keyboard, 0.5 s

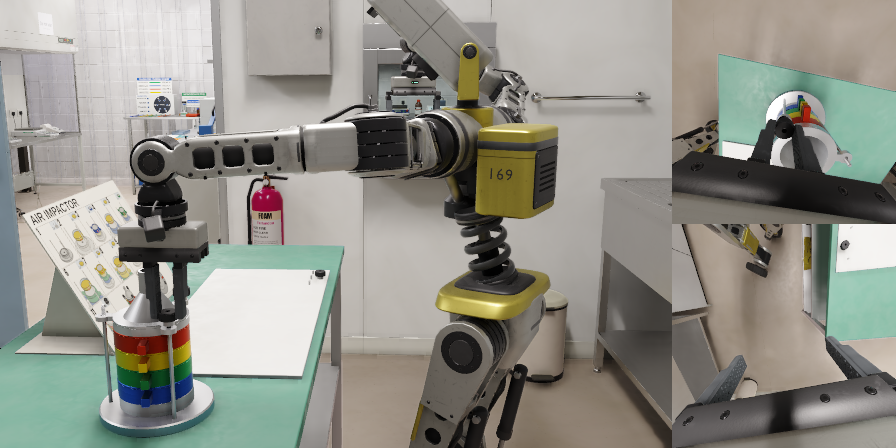R 200 124 1818, 0 100 0, -100 0 -7, 110. L -235 315 908, 1 100 0, -99 1 10, 24. Base. Camera 496, 0 21 98, 100 1 0

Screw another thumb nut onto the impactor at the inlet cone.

L> d1 s1 i1 e59 x10
